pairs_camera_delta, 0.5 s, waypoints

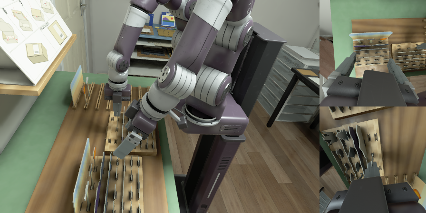R -172 23 877, -13 80 58, -99 -5 -15, 2. L -90 86 575, -56 63 54, 15 -56 82, 94. Base. Camera 675, 13 -81 -58

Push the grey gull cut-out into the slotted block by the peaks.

R: position x=-3 y=+15 z=+11 rotation rx=-0.1 ry=-0.1 rz=+0.1 grip=-2 | L: position x=+1 y=+0 z=+0 | base forward=+0 left=+0 turn_left=+0.0
